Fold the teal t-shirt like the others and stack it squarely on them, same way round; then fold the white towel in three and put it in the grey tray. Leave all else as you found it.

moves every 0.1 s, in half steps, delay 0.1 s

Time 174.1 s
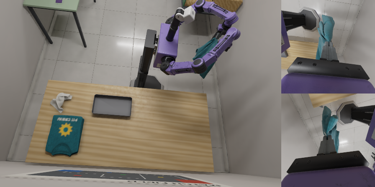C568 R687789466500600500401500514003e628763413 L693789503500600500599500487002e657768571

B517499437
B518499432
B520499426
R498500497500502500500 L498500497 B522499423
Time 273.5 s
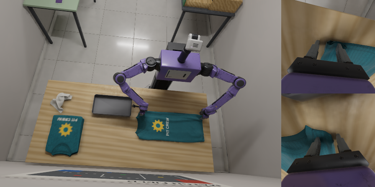C568 R539922368501600500504500600052e483819410 L693922362500600500496500400056e736812409

hold
hold
R500484500500500500506 L500486500500500500506
R499468498 L500470500
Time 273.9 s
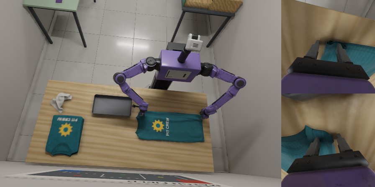C568 R539922368501600500504500600056e483819410 L693922362500600500496500400056e736812409

R500446497 L499448498
R503434498500502500500e486486525 L496434498500502500500
R508434497500512500500e490484517 L490434493500512500500
R516444498501526502500e499484508 L482442486502526499500e503494508
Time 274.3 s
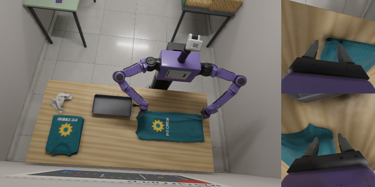C568 R539914368501600500505500600062e482817412 L693914362500600499495499400062e738812414

R529454496501536502500e505484489 L470452475502536499500
R542462494501542502500 L457460465502542499500
R557466490500544500500 L441466456501544502500
R567468490500544500500 L431468449501546502500
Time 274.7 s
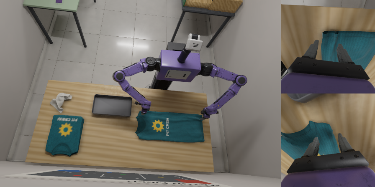C568 R543906367500600500523500597062e482815412 L688906358501600500477500403062e738810413

R578470488500544500500 L420472445501546502500
R586474489502544499500 L414474439500544500500
R591478488500546500500e559484428 L407478437500544500500
R593482489502546499500 L404482436500544500500
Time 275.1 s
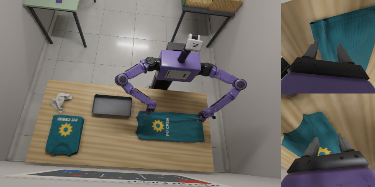C568 R555902365500600500545500589062e488811403 L677902350501600500455501411062e730804400

R593486489500544500500 L402486438498544501500
R592488487499544498500 L405488441498544501500
R589492487499544498500e568492440 L408492446498544501500
R585496487499544498500 L413496449500544503500e432510441
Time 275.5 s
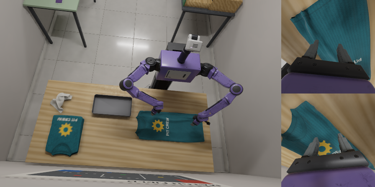C568 R570900363500600500565500576062e498809392 L662900340501600500435501424062e718801387

R579500487502544499500 L417500451501546502500e434516447
R578502488502544499500 L420504452500546500500e436524453
R577506486500544500500 L421508453498544501500
R578508488499544498500 L421510456498544501500
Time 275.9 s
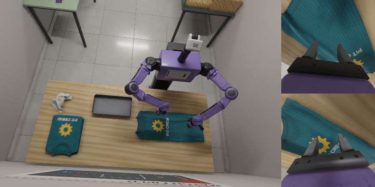C568 R582900361500600501581500558062e508808384 L649900332501600501418501442062e707803378

R579510487499544498500 L421512456498544501500
R579514487499544498500e574508469 L419514457498544501500
R579516487500544500500 L419518457498544501500
R579520487500544500500 L418520459498544501500
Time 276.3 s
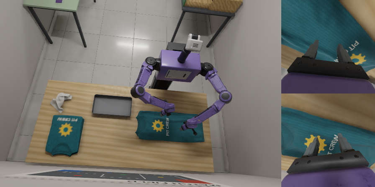C568 R594901359500600500593500537062e520808378 L636902326501600500407501463062e696807372

R578524485500544500500 L421524459500544500500
R578526485499544498500e579518482 L422526461500544500500
R574528486499542498500e574526486 L427528464500542500500
R568526488499538498500 L432528468498538501500
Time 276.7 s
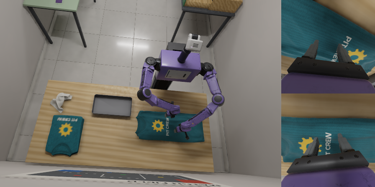C568 R606905357500600500599500514062e533810374 L624905320501600501401501486062e683813368

R555522490499530498500 L446524473498530501500
R541518492499522498500 L459520481498522501500
R525512497 L476512488
hold
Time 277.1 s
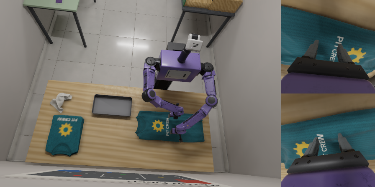C568 R614909355500600500600500499062e543813373 L616909316500600501400500501062e673819366

R504502499500502500500
hold
R500500500
hold
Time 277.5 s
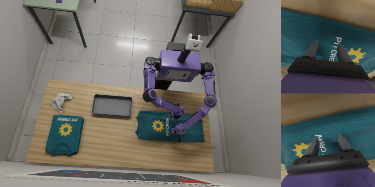C568 R616909355500600500600500496062e544814373 L614910315500600500400500504062e671820366

L500502500
R500506500 L500506500
R500512500 L500514500e498514501
R500526500 L500524500e500524503
R500536500 L501536502e494526502
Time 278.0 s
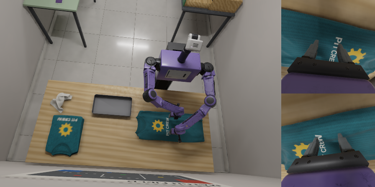C568 R616910355500600500600500496062e545814372 L614911315500600500400500504062e671821366

R501546502 L501546502e491528504
R501552502 L502552503e485528503
R500552503 L500552503e488532507
R500548503 L500548503
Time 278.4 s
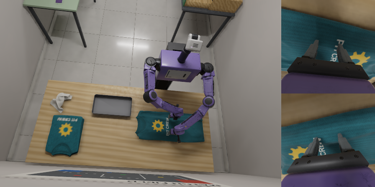C568 R616917355500600500600500496062e546818372 L614918315500600500400500504062e669825367

R500540500 L498540501
R500530500 L500530503
L501518502
L501510502
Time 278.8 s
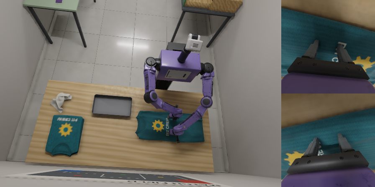C568 R616923355500600500600500496062e548822373 L614923316500600500400500504062e667830368

hold
R500506500
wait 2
R500506500500500500497 L501508502500502500497
hold
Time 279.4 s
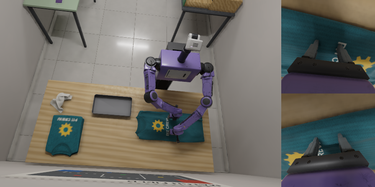C568 R616923355500600500600500496062e548822373 L614923316500600500400500504062e667830368

R500506500500500500497 L501508502500502500497
L500508500502500499497
R498506501502500499497
L500510500502500499497
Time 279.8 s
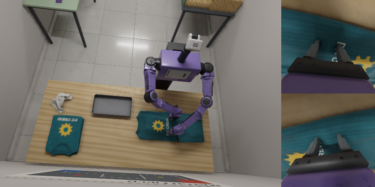C568 R616923355500600499600500496057e548822373 L614923316500600499400500504057e667830368

R499506498502500499497
L501508502500500500497
R500506500501500502497
L503508500500500500497
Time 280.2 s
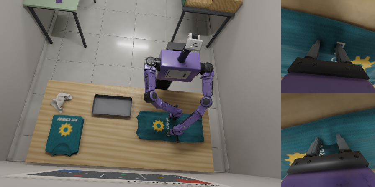C568 R616923355501600500600499496050e548822373 L614923316500600500400500504052e667830368

R500506500500500500497
L502508499502500499497
R499506498500500500497
L500510500502500499497
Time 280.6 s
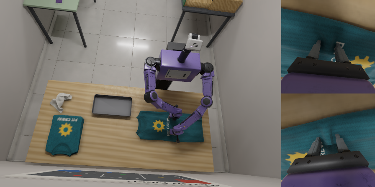C568 R616923355500600500600500496046e548822373 L614923316500600500400500504048e667830368

R499506498500500500497
L501508502500500500497
R499506498502500499497
L503510500500500500497
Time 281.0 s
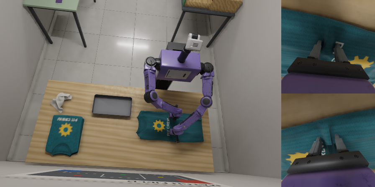C568 R616923355500600499600500496041e548822373 L614923316500600500400500504044e667830368

R499506498503500500497
L502510499502500499497
R500506500500500500497
L500510500502500499497
